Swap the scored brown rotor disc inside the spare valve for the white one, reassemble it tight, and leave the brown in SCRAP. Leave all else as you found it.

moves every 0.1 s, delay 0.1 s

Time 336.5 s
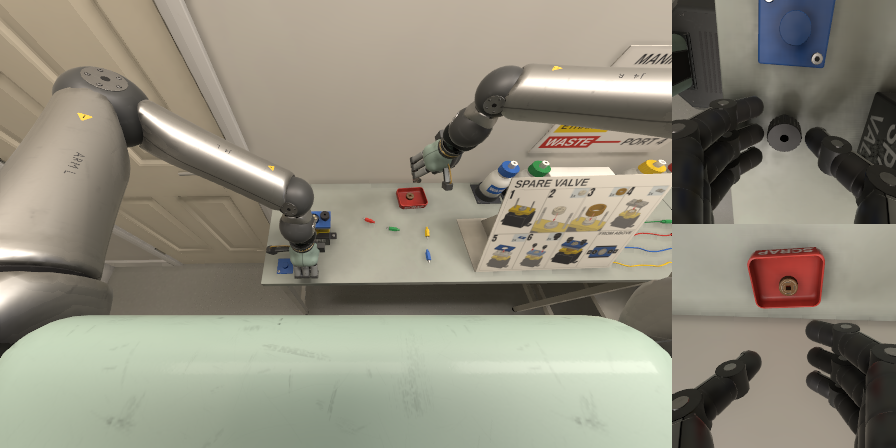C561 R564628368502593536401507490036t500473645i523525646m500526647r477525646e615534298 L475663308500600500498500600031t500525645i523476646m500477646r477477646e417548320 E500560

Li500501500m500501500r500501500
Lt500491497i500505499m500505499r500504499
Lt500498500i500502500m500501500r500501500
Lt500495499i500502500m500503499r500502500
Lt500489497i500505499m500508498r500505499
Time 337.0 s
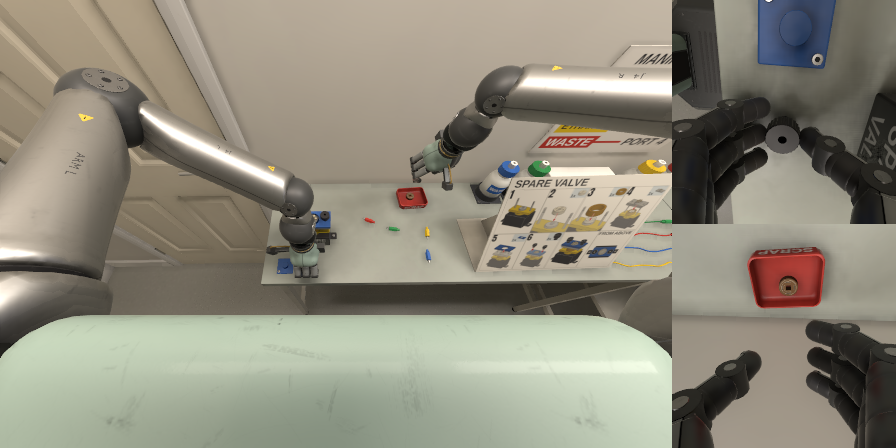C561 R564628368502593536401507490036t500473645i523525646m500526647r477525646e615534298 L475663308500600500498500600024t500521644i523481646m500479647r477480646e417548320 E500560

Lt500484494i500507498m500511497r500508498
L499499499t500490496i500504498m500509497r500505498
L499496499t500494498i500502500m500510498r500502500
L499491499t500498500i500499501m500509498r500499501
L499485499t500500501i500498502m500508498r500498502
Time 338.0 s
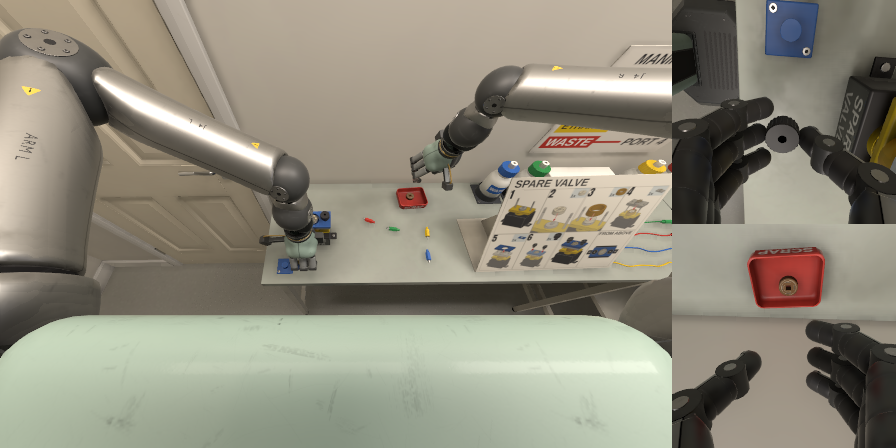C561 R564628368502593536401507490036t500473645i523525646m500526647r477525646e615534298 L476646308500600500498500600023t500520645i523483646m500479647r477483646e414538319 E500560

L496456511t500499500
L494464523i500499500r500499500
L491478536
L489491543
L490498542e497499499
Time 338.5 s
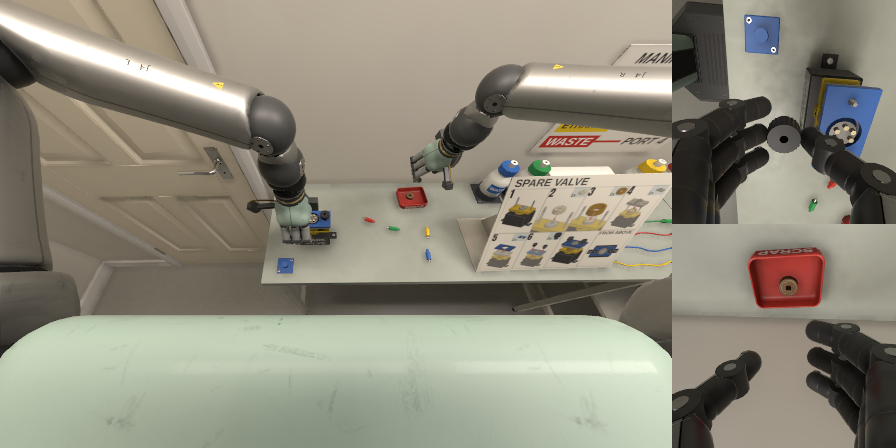C561 R564628368502593536401507490036t500473645i523525646m500526647r477525646e615534298 L473627321500600500498500600024t500521645i523481647m500480647r477481647e408523314 E500560

L492501535m500502500e502499501
L495507522
L496512510t500499500
L498509504
hold
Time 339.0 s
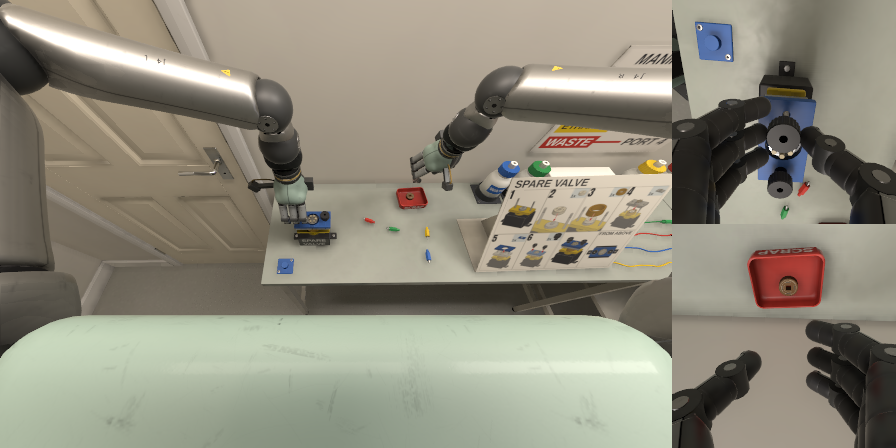C561 R564628368502593536401507490036t500473645i523525646m500526647r477525646e615534298 L470631334500600499498501600024t500521645i523481647m500480647r477481647e407525314 E500560

hold
L499499498501499500500
hold
hold
L500501499
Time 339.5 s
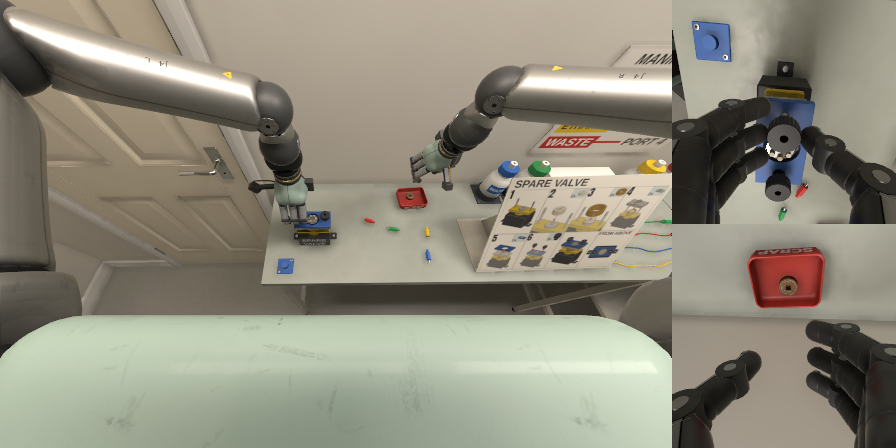C561 R564628368502593536401507490036t500473645i523525646m500526647r477525646e616534298 L469632334500600500498500600024t500522645i523481647m500480647r477481647e407525314 E500560

L500503499
L500504499
L500504499
L499504498
L499504498
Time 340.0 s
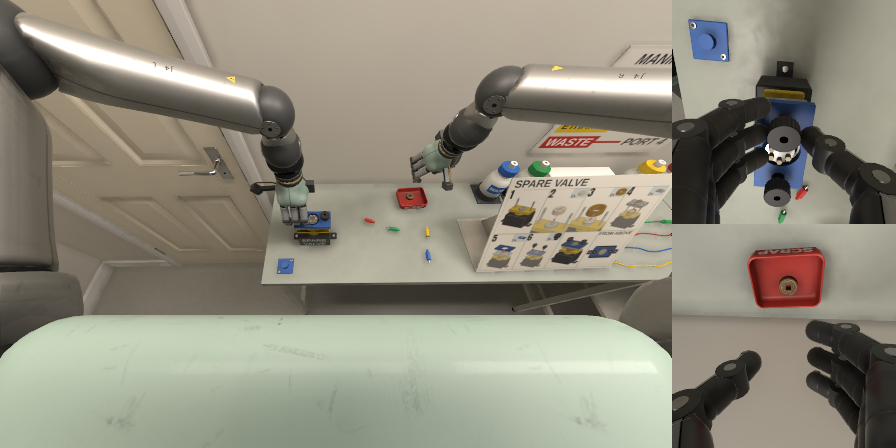C561 R564628368502593536401507490036t500473645i523525646m500526647r477525646e615534298 L470634335500600500498500600024t500522645i523481647m500480647r477481647e408526314 E500560

hold
L500501499
hold
hold
L499500499500523500500t500496499i500501500m500503499r500501500
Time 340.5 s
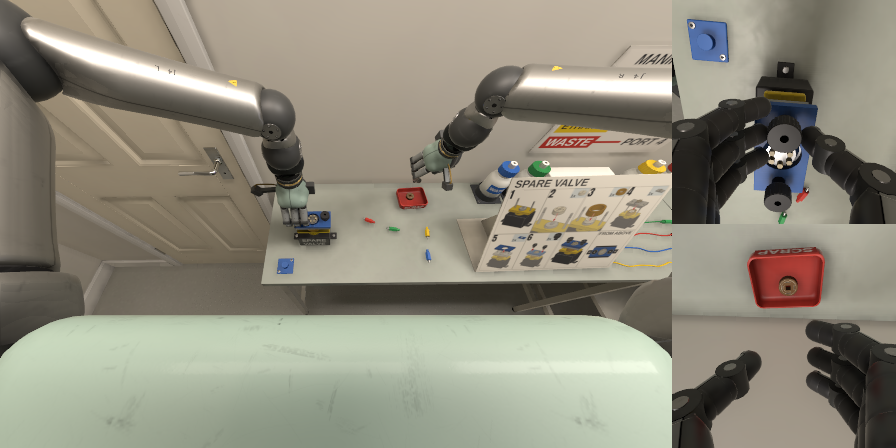C561 R564628368502593536401507490036t500473645i523525646m500526647r477525646e616534298 L470635334500600500498500600024t500522645i523481647m500480647r477481647e408527315 E500560

L499500499500545500500t500489496i500505498m500507497r500505498
L499499499500552500500t500481492i500509497m500512496r500509497e507489499
L499499499500553500500t500477490i500511496m500515495r500511496
L499499498500554500500t500480491i500507498m500516495r500507498
L498498498500553500500t500483493m500518495e508490499
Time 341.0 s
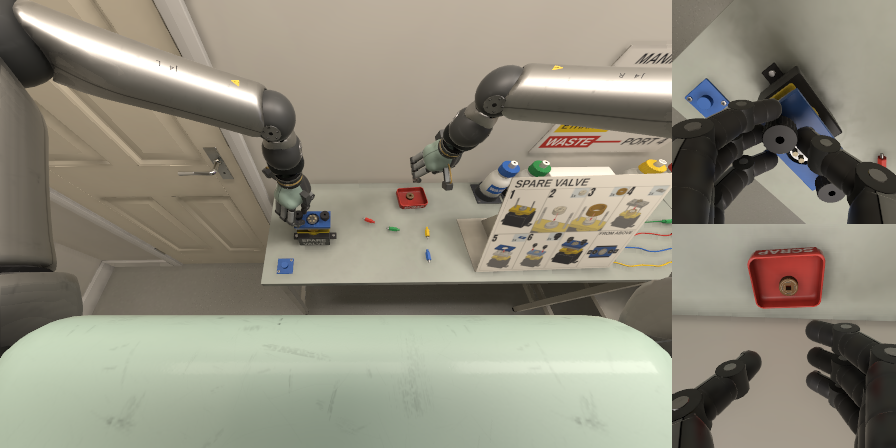C561 R564628368502593536401507490036t500473645i523525646m500526647r477525646e615534298 L470635335500600500573500569021t500516644i523490643m500478647r477491643e410523314 E500560

L497499498500553500500t500487495i500500501m500515496r500500501
L497499499500554499500t500491496i500497501m500514496r500497501
L497499500500553499500t500494498i500496502m500512497r500496502e501497499
L498499501500553500500t500496499i500495502m500510498r500495502
L498499501500554500500t500498499i500495501r500495501e503498500
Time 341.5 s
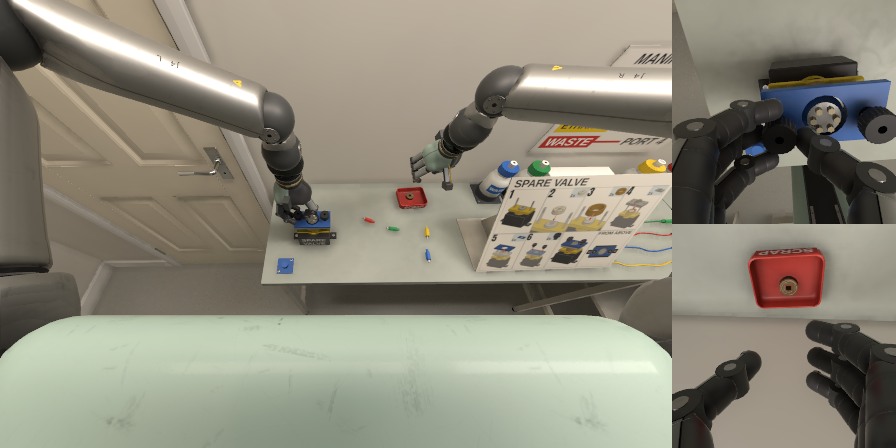C561 R564628368502593536401507490036t500473645i523525646m500526647r477525646e615534298 L470635334500600500597500475022t500517644i523489645m500478647r477489645e413519314 E500560

L499499501500553499500t500498499i500497500m500506498r500498500e499505501
L500499501500553499500t500498500i500501500m500501500r500501500
L501499501500546499500t500498499i500503499m500499500r500503499
L501499500500508500500t500499499i500502499m500498500r500502499
L499499499500468500500t500499499i500500499m500498500r500500499
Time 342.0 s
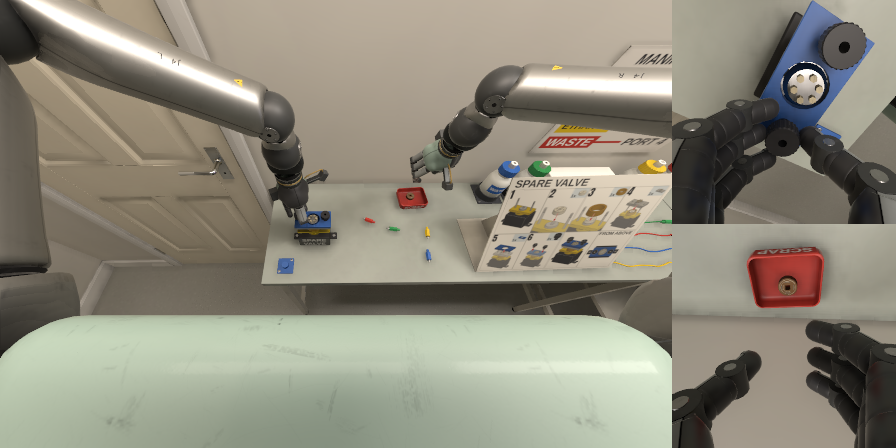C561 R564628368502593536401507490036t500473645i523525646m500526647r477525646e616534298 L470635335500600500542500409024t500520645i523488645m500478648r477488645e414517313 E500560

L499499499501449500500t500500499i500499500m500498500r500498500
L498499499501446500500t500502500i500496501m500497500r500496501
L498499499500446500500t500507500i500490501m500494499r500490501
L499499499500446500500t500508500i500490501m500497499r500490501e496510502
L500499498500446500500t500505500i500492501m500499499r500492501
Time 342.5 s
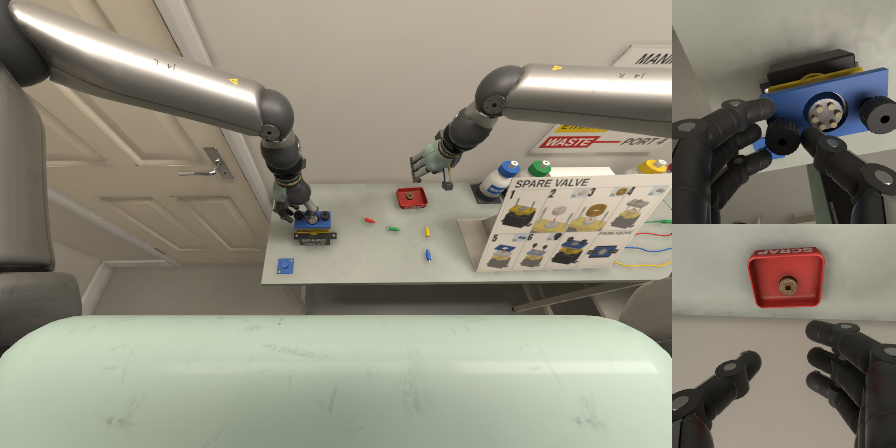C561 R564628368502593536401507490036t500473645i523525646m500526647r477525646e616534298 L470635334500600500598500482033t500524645i523482645m500473647r477482645e410523314 E500560

L500499498501446500500i500495501m500502500r500495501
L499500499501446501500
L499500499500445500500e499511502
L499499499500446500500
L499499499500446500500
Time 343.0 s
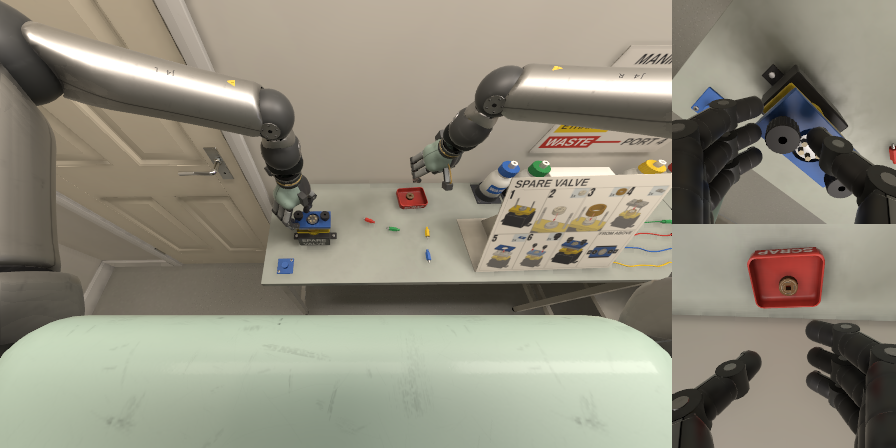C561 R564628368502593536401507490036t500473645i523525646m500526647r477525646e616534298 L469635334500600500566500575035t500527645i523476646m500475647r477476646e407528315 E500560

L499500499500446500500
L500499499500446500500e499508501
L500499499500447501500
L499499498500446501500e502502501
L500500498501446500500e501497500
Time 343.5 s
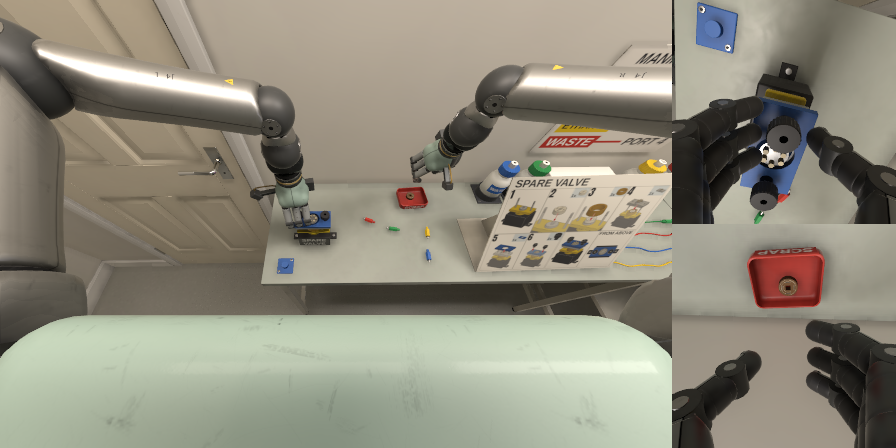C561 R564628368502593536401507490036t500473645i523525646m500526647r477525646e616534298 L470634335500600500470500596035t500527645i523475646m500475647r477476646e405533315 E500560

L500499499501446500500
L499499499500446500500e502502501
L499500499500446500500e501496500
L499499499500446500500
L499499498500446500500e500506501
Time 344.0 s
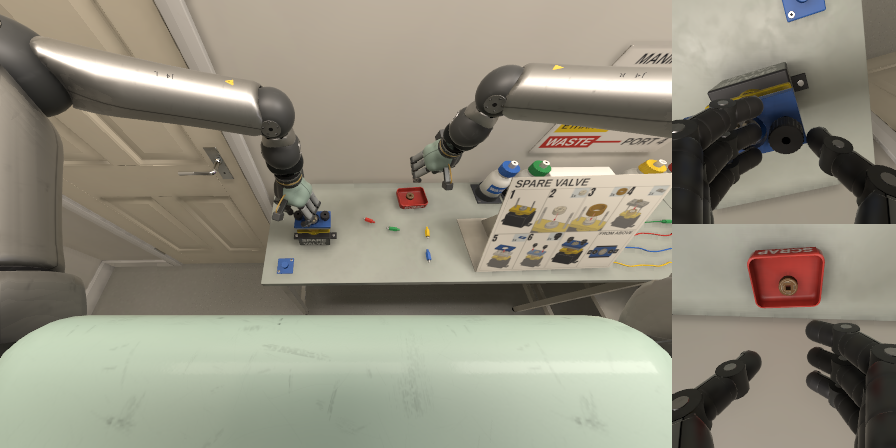C561 R564628368502593536401507490036t500473645i523525646m500526647r477525646e616534298 L470634334500600500403500524035t500527645i523475646m500475647r477476646e406532315 E500560

L499499499500445500500e503499501
L499500499500446500500
L500500499501446500500e500506501
L499499498501446500500t500499500i500501500m500502499r500501500e503498500
L499499499500446500500t500496500i500504500m500506499r500504500e503496500
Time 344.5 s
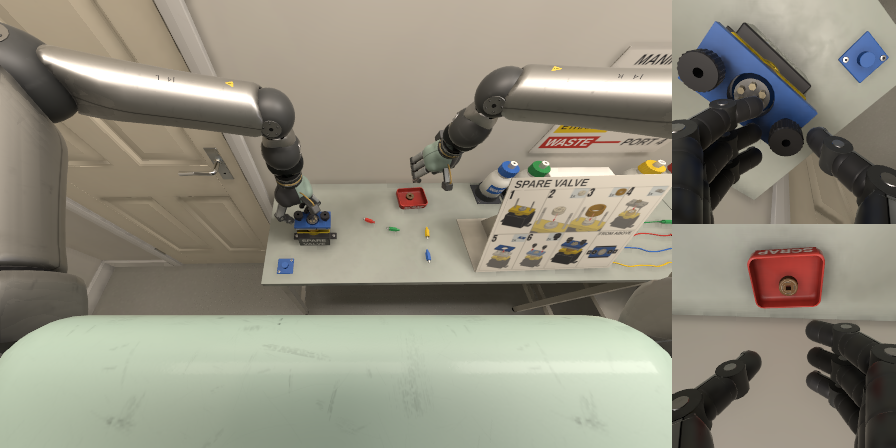C561 R564628368502593536401507490036t500473645i523525646m500526647r477525646e616534298 L470635334500600500430500429035t500527645i523475646m500475647r477476646e405535315 E500560

L500499499500450500500m500505500
L500499499500468500500t500496500i500504500m500504500r500504500
Lt500496500i500504500m500504500r500504500
Lt500496500i500504500r500504500
Lt500500501i500499500m500499500r500499500
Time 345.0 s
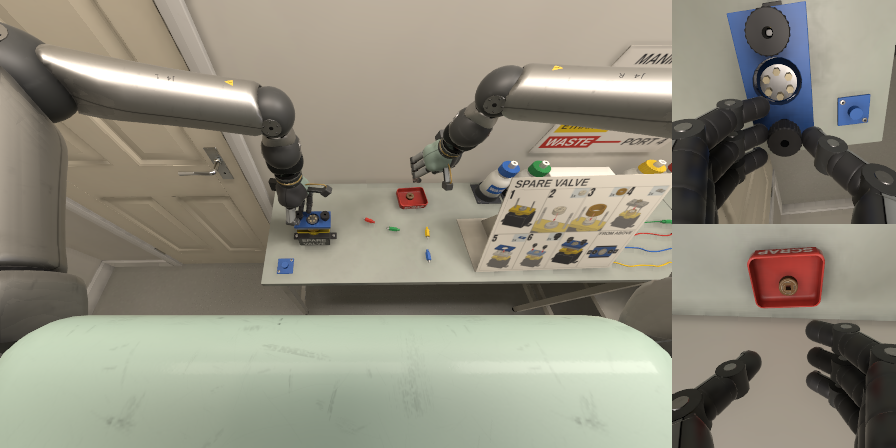C561 R564628368502593536401507490036t500473645i523525646m500526647r477525646e616534298 L470634334500600500481500402024t500523645i523481646m500481646r477481646e405535315 E500560

L499499498500504500500t500489496i500504498m500505498r500504498
L499500499500522500500t500478491i500509497m500512496r500509497
L499500499500543500500t500471485i500514495m500517494r500514495e504491500
L499499500500552499500t500474486
L500499501500553499500t500475488i500508498m500521493r500508498
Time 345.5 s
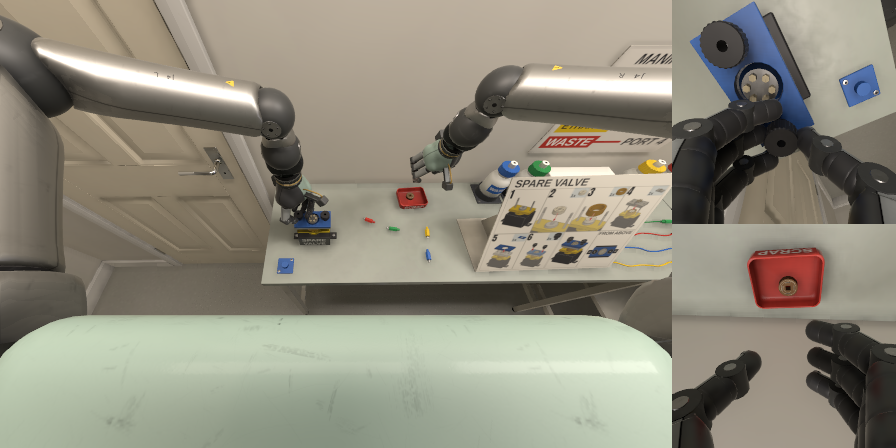C561 R564628368502593536401507490036t500473645i523525646m500526647r477525646e616534298 L469635334500600500441499419020t500517643i523492642m500479647r477492642e406533315 E500560

L501499502500554500500t500479490i500502500m500521493r500502500e506488500
L502499502500554500500t500482492i500499501m500520493r500499501
L503498501500554500500t500486495i500497502m500516496r500497502
L503498501500555499500t500488496i500495502m500514496r500495502e508489500
L503499500500555499500t500490496i500495502m500512497r500495502
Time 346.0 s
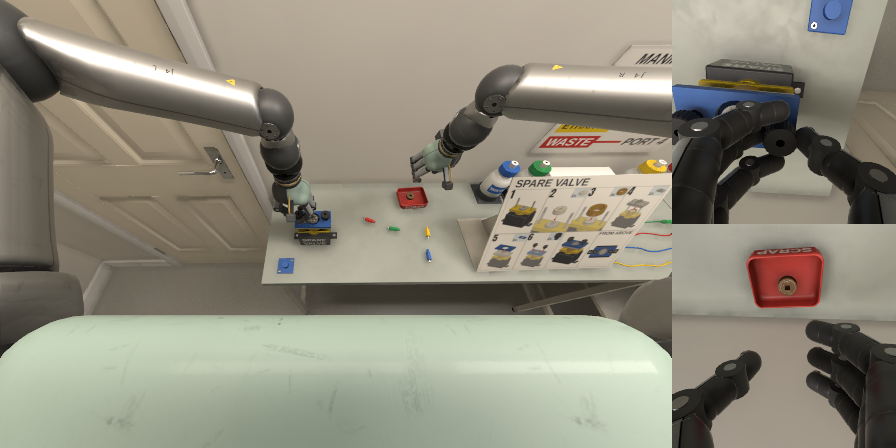C561 R564628368503593536401507490036t500473645i523525646m500526647r477525646e616534298 L469634334500600500400500507021t500517644i523494643m500479647r477494643e408527315 E500560

L503499500500555500500t500492497i500495501m500511497r500495501
L503499499500555500500t500493498i500496502m500509498r500496502e510489500
L502499499500554499500t500493498i500497501m500511497r500497501
L502499499500555499500t500491497i500499501m500511497r500499501
L502500498500554500500e511489499
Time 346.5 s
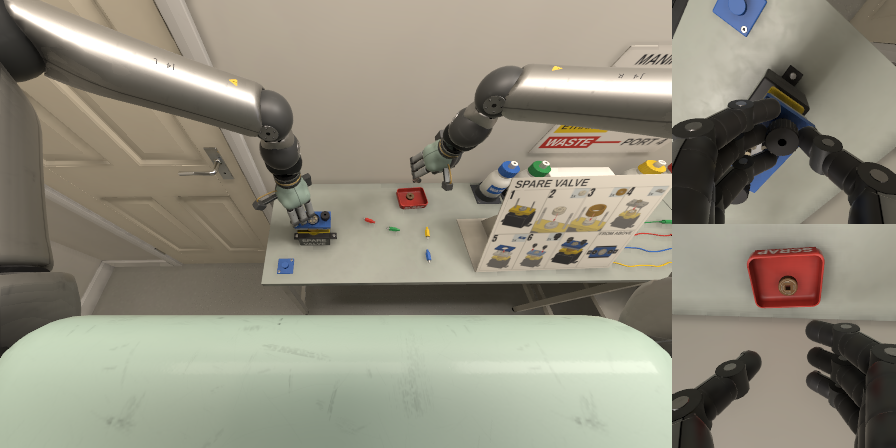C561 R564628368502593536401507490036t500473645i523525646m500526647r477525646e616534298 L469635335500600500454500589021t500519645i523488645m500480647r477488645e411521314 E500560

L502500498500554500500i500501500r500501500e508494500
L502499498500555500500t500491497e503500501
L502500498499555499500t500492497i500500499r500500499
L501500497499555499500t500493498i500499500m500509498r500499500e501502501
L501499497500554500500t500494498
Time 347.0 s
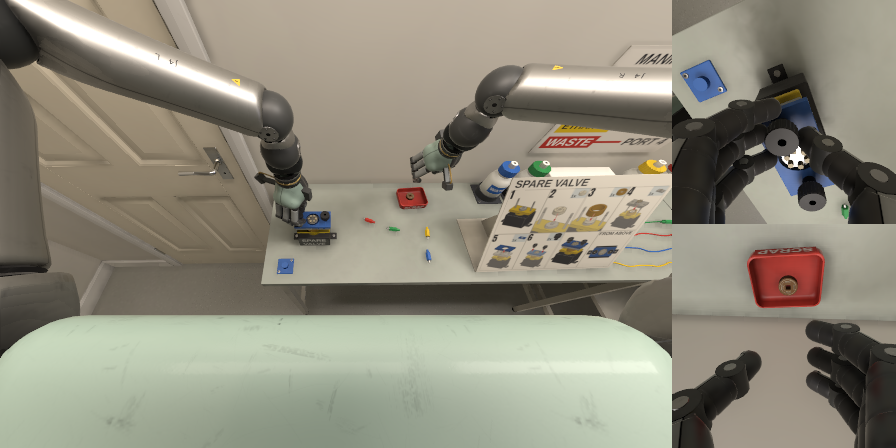C561 R564628368502593536401507490036t500473645i523525646m500526647r477525646e616534297 L469635335500600500551500586021t500519644i523488645m500480647r477489645e413518313 E500560

L501500497500554500500t500493498m500511497e500502501
L500500497500555500500e499504501
L500500497500555499500
L500500497499555500500e500503502
L499500497499554500500
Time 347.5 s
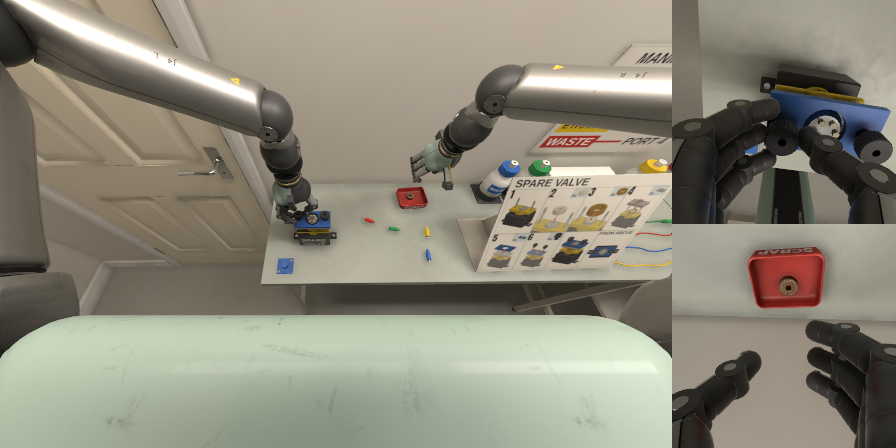C561 R564628368502593536401507490036t500473645i523525646m500526647r477525646e616534297 L469634335500600500600500500021t500519645i523488645m500480647r477488645e413518313 E500560

L499500498500554500500t500493498m500510497e500502501
L499500497500554500500t500495498m500507498
L499500498499554500500t500498499m500502499
L498500498499546500500t500501500m500499500
L498500498500508499500i500499500r500499500
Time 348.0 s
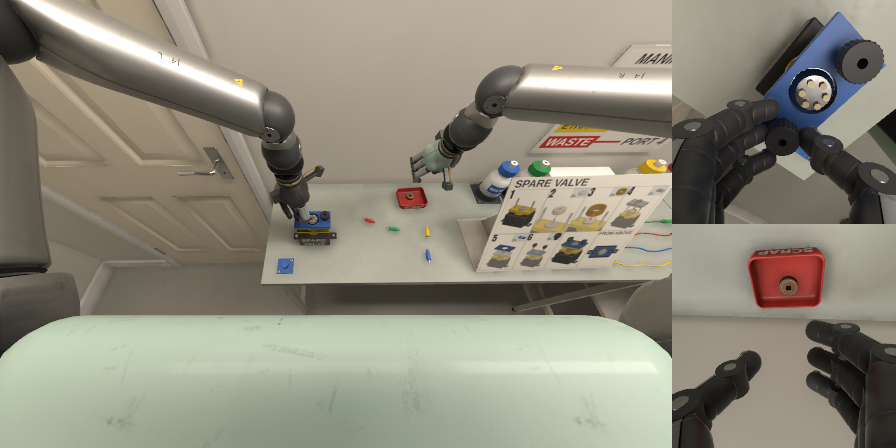C561 R564628368502593536401507490036t500473645i523525646m500526647r477525646e615534298 L470635335500600500554500416023t500520645i523488645m500479647r477488645e414517313 E500560

L499500499500468499500t500501500i500498500m500499500r500498500
L499500499500449500500t500501500i500498500m500499500r500498500
L499499499501446500500t500503500i500496500m500497500r500496500
L499499499501446500500t500507500i500491501m500495500r500491501
L500499499500446500500t500506500i500491501m500497499r500491501
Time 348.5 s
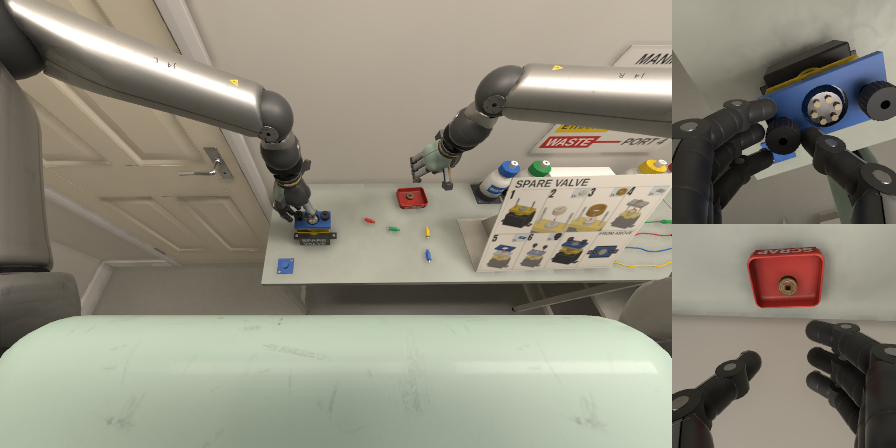C561 R564628368502593536401507490036t500473645i523525646m500526647r477525646e616534298 L469635334500600500594500466028t500522645i523484645m500476647r477485645e411521314 E500560

L500499499500446500500t500504500i500493501r500493501
L500499499500446501500t500501500i500496501r500496501e497509502
L499500499500445501500
L500500499500446500500m500501500r500498500
L500500499501446500500i500499500r500499500
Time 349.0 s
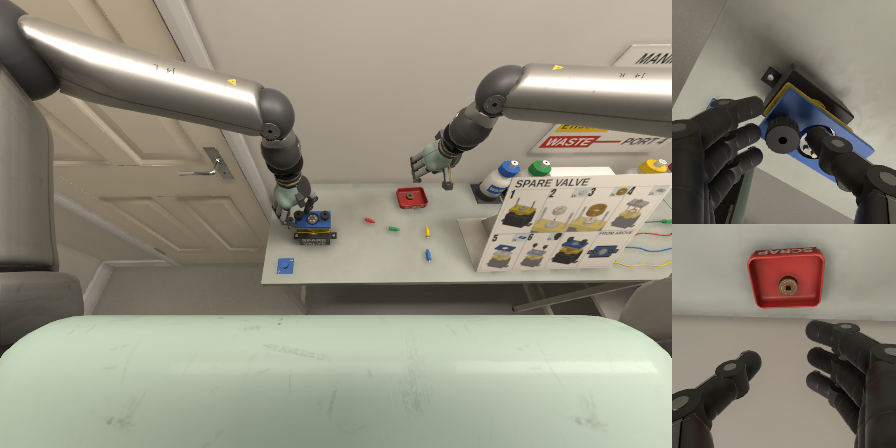C561 R564628368502593536401507490036t500473645i523525646m500526647r477525646e615534298 L469634334500600500577500563035t500527645i523476647m500474646r477476646e408527314 E500560

L499499499501446500500e497508501
L499499499500446500500
L499499499500446500500
L499500498500446500500
L499499499500445501500e501501501
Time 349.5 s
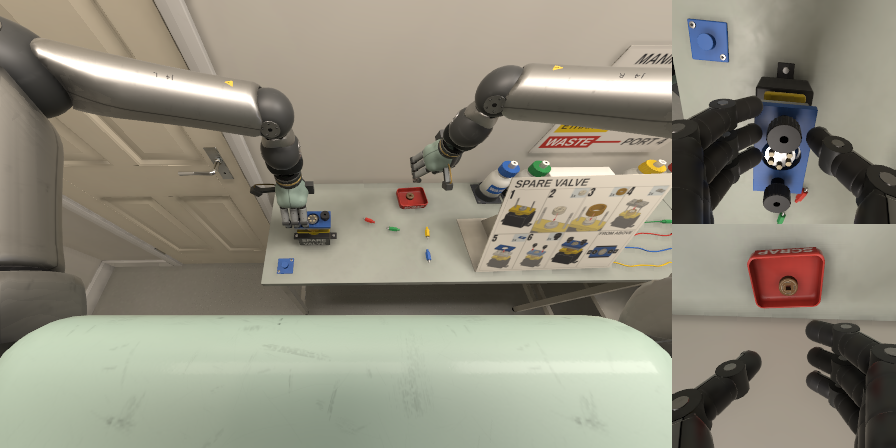C561 R564628368502593536401507490036t500473645i523525646m500526647r477525646e615534298 L469635334500600500486500599034t500527645i523475647m500475646r477475646e405533315 E500560

L500499499500445501500e504495501
L500499499500446500500
L500500498500447500500e500505501
L499500499501447500500e504498501
L499499499501445500500
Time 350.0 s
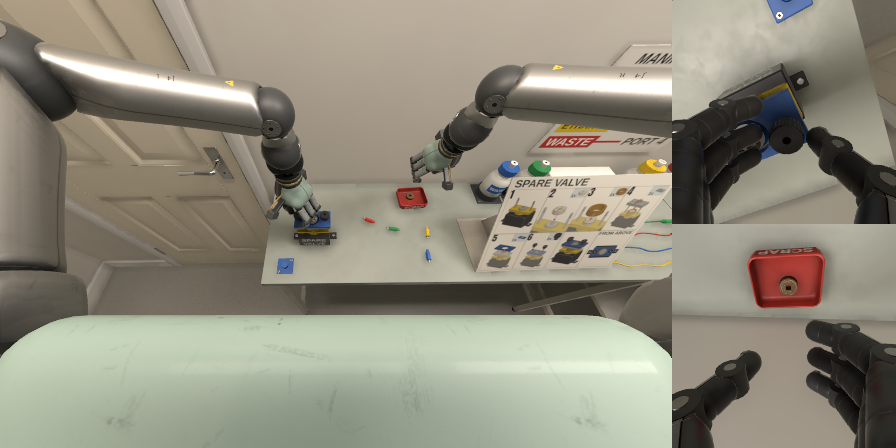C561 R564628368502593536401507490036t500473645i523525646m500526647r477525646e616534298 L470635334500600500408500539034t500527645i523475647m500475646r477475646e405534315 E500560

L499499498500445500500e500502500
L499500498500446500500e503496500
L499499499500446500500
L500499499500446500500e499506501
L499499499500446500500t500498500i500502500m500501500r500501500e501504501
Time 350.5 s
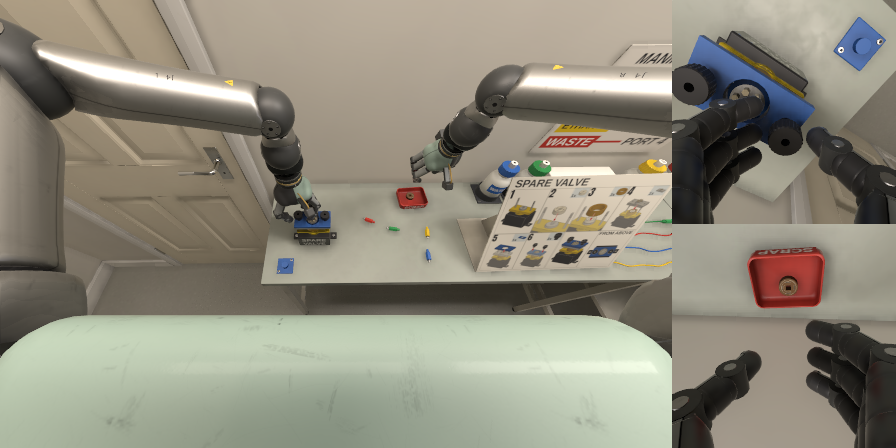C561 R564628368502593536401507490036t500473645i523525646m500526647r477525646e615534298 L469635334500600500419500441034t500527645i523475647m500475646r477475646e405533315 E500560

L499499499501446500500t500495500i500505500m500505500r500505500e499503500
L499500499501450500500t500495500
L499500499500469500500t500495500i500505500m500505500r500505500
L500499499500489500500t500495500i500505500m500505500r500505500
Lt500489497i500505499m500505499r500504499
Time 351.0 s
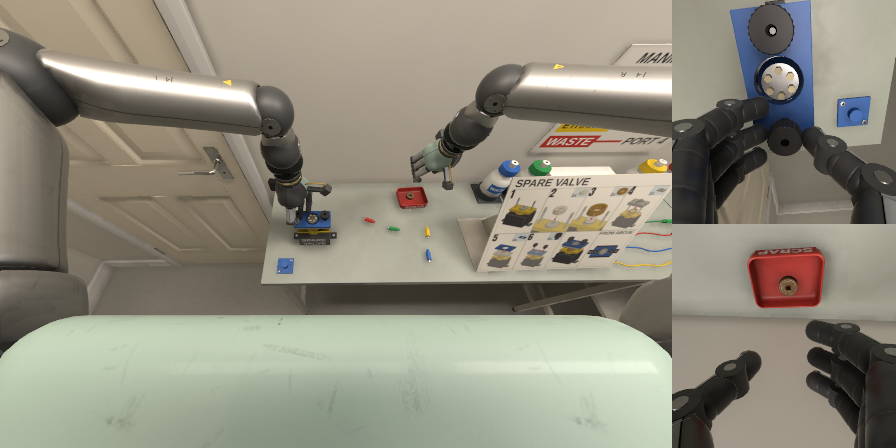C561 R564627368502593536401507490036t500473645i523525646m500526647r477525646e616534298 L469634335500600500485500401025t500523645i523481647m500480647r477481646e404536315 E500560

Lt500479490i500509496m500510496r500509496
L499499499500504500500t500474486i500511495m500514494r500511495
L499499500500523500500t500478489i500508497m500514495r500508497e502493500
L500498501500543500500t500478490i500506499m500518494r500506499
L500498502500553499500m500520494
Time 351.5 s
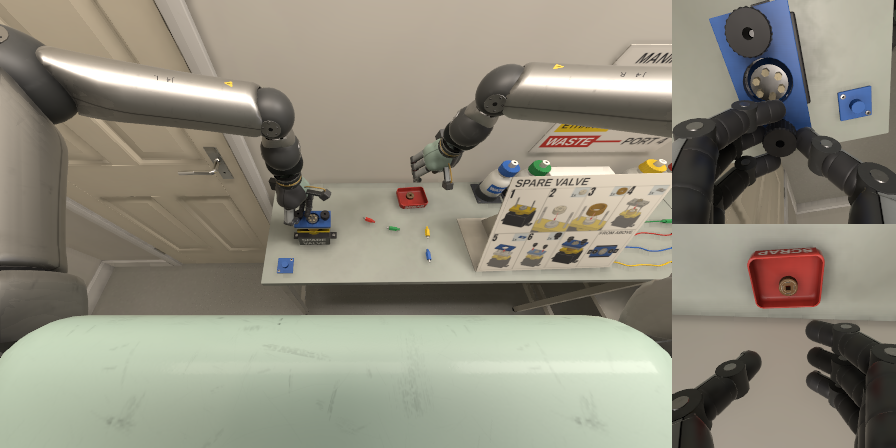C561 R564627368502593536401507490036t500473645i523525646m500526647r477525646e616534298 L469635334500600500463500407021t500517643i523492642m500479646r477492642e405535315 E500560

L500498502500555499500e505491500
L501498502500555500500t500482492i500499500m500518494r500500501
L502498502500556500500t500485494i500497501m500515496r500498501e506487500
L502498501500555499500t500488496i500496502m500513497r500496502
L502498501500555499500t500490497i500496502m500512497r500495502
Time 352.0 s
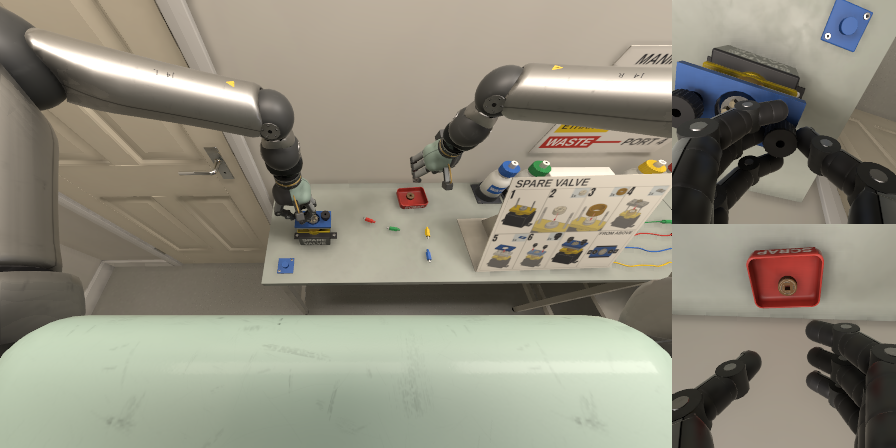C561 R564628368503593536401507490036t500473645i523525646m500526647r477525646e616534298 L469635334500600500401500483021t500517644i523493643m500479647r477493643e407530315 E500560

L502499500500556500500t500491497i500496501m500511497e509490501
L502499500500555500500t500492497i500496501m500509497r500496501
L502499499500555500500t500494498i500496501m500508498r500496501e509488500
L502499499500555499500m500509497
L502499499500555499500t500493497i500499500m500510497r500499500
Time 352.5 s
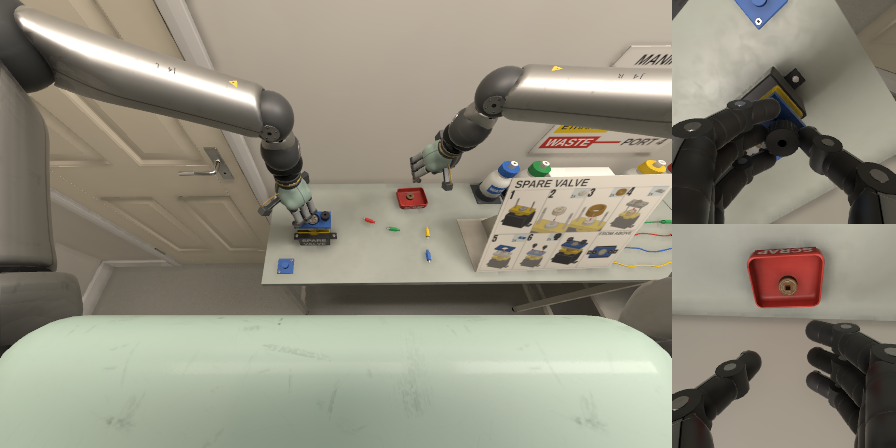C561 R564628368502593536401507490036t500473645i523525646m500526647r477525646e616534298 L469635334499600500435500576022t500519645i523487645m500479647r477487645e409525314 E500560

L502499499500556500500t500490497i500501500r500501500e510488499
L502499498500556500500t500488495i500502499m500511496r500502499
L502499498500555500500t500486495i500503499m500512496r500503499
L501499498499555499500t500487495e502499500
L501499497499555499500m500513496
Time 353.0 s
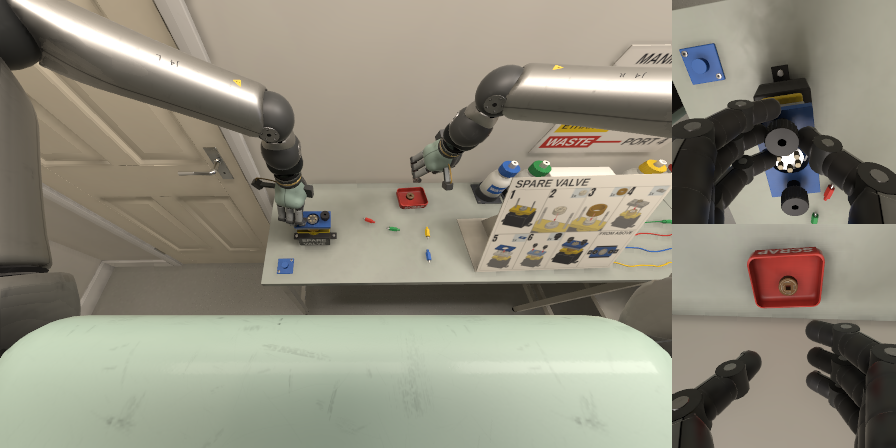C561 R564628368502593536401507490036t500473645i523525646m500526647r477525646e616534297 L469635335499600500531500595021t500519644i523489644m500479647r477489645e413518313 E500560

L501499497500555499500t500488496e501501501
L500499497500555500500t500489496m500513496e499501501
L500499497500555500500t500490496i500499500m500512496r500499500
L499499497500556500500t500491497e500503501
L499499497500555500500i500499501
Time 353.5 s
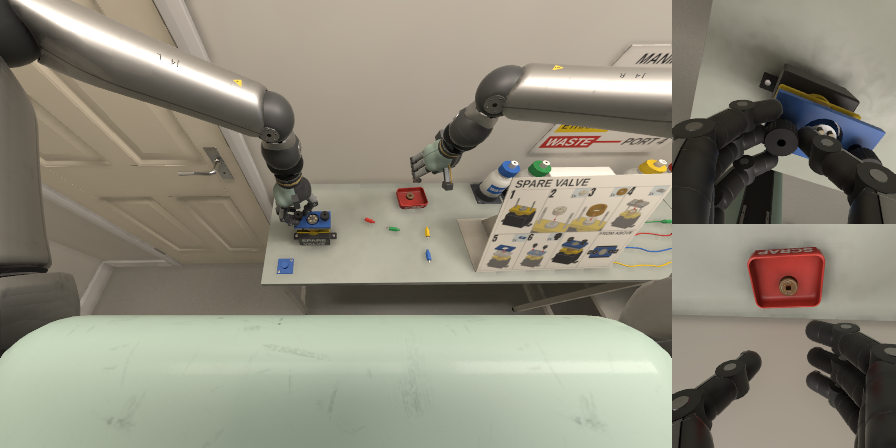C561 R564628368502593536401507490036t500473645i523525646m500526647r477525646e616534297 L470635335500600500597500523022t500518644i523489644m500479647r477489644e414518313 E500560

L499499497499555499500t500492498e500502501
L499499498499555499500t500491497e500502501
L498499498500555500500t500493498m500509497
L498499498500555500500t500498499m500503499
L498499499500547500500t500500499m500499500
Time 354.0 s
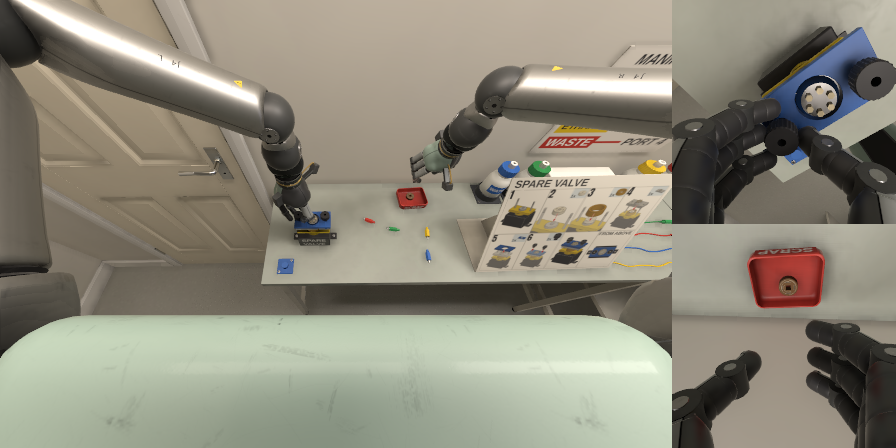C561 R564628368502593536401507490036t500473645i523525646m500526647r477525646e616534298 L470635334500600500569500428022t500519645i523488645m500479647r477488644e414518313 E500560

L498499499500509500500t500501500i500499500r500499500
L498499499500468500500i500498500m500499500r500498500
L498500499500449500500t500501500m500499500r500498500
L499500499501446500500t500503500i500496500m500497500r500496500e494511502
L500499500501446500500t500506500i500491501m500495500r500491501
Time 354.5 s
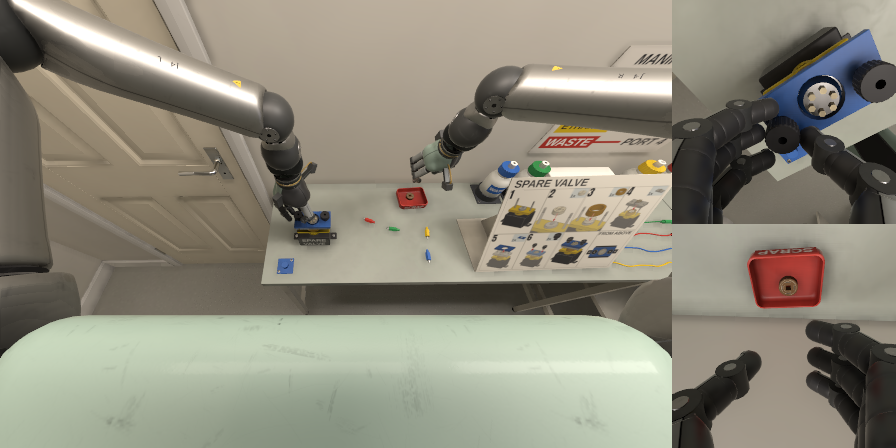C561 R564628368502593536401507490036t500473645i523525646m500526647r477525646e616534298 L469635334500600499585500448026t500521645i523487645m500477647r477487644e413519314 E500560

L500499499500446500500t500507500i500491501m500497500r500491502
L500499499500446500500t500504500i500492501m500499500r500492502
L499500498501446500500m500501500e496511502
L499500499501446500500
L500499499500446500500
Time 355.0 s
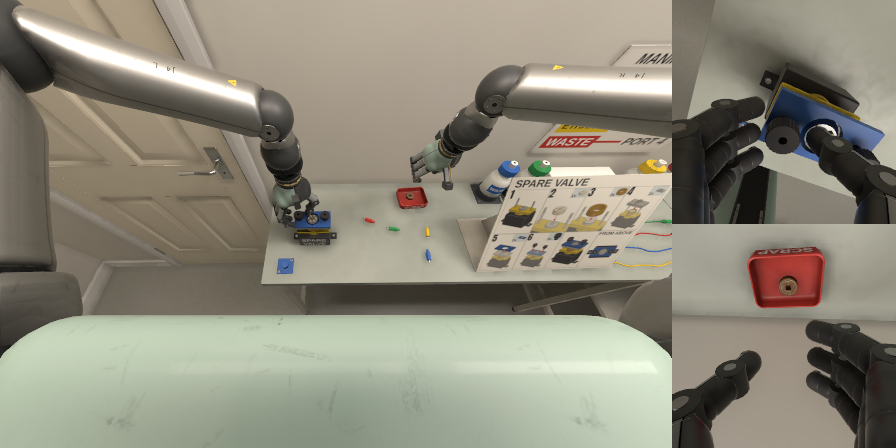C561 R564628368502593536401507490036t500473645i523525646m500526647r477525646e615534298 L469635334500600500589500546035t500527645i523476646m500474647r477476647e409525314 E500560

L499499499500446500500r500499500
L499500499500446501500e498509502
L500500499500446501500
L500499499500446500500
L499499499501445500500
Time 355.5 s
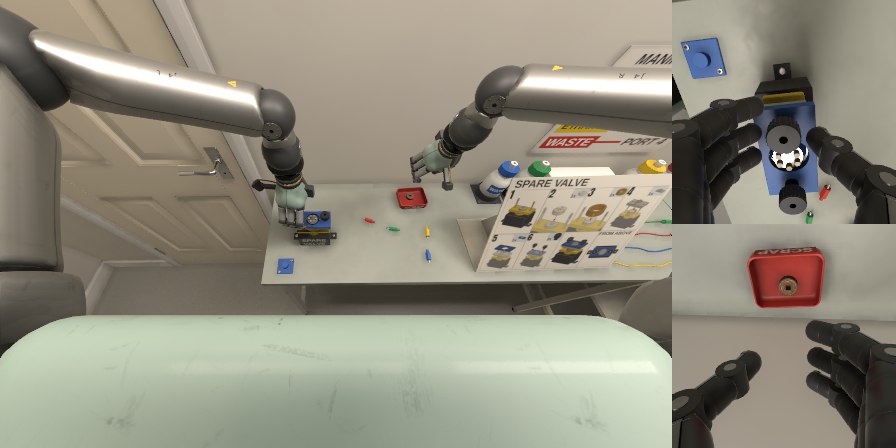C561 R564628368502593536401507490036t500473645i523525646m500526647r477525646e616534298 L470635334500600500507500600035t500527645i523476646m500475647r477475647e407530315 E500560

L499499498500446500500e499508501
L499499498500446500500e501505501
L500499499500446500500e502498500
L500500499500446500500
L500499499501446500500e502503501
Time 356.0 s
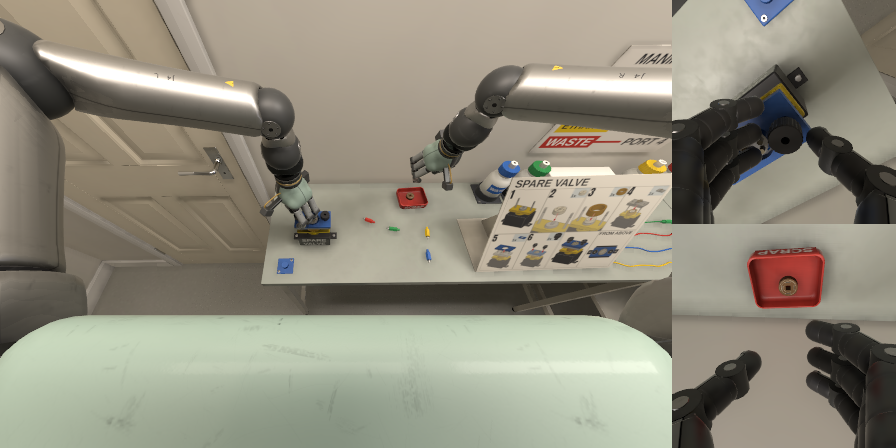C561 R564628368502593536401507490036t500473645i523525646m500526647r477525646e616534298 L470634335500600500418500557035t500527645i523476646m500475647r477475647e405533315 E500560

L499499499500446500500e502496500
L499499499500446500500
L499500498500446500500e500506501
L499500498500446500500e503499501
L499499499500446500500e502497500
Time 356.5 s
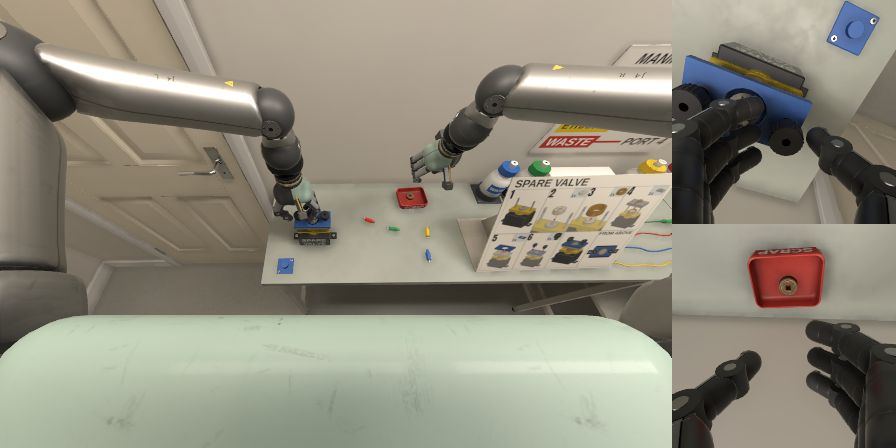C561 R564628368502593536401507490036t500473645i523525646m500526647r477525646e616534298 L470635334500600500409500459035t500527645i523476646m500475647r477475647e405534315 E500560

L500499499500446500500t500498500i500501501m500503500r500502500
L499499499500446500500t500495500i500504501m500506500r500505500
L499499499501450500500t500495500e500508501
L499500499501468500500t500495500i500506500m500506500r500505500
L499500498500489500500t500495500r500504500
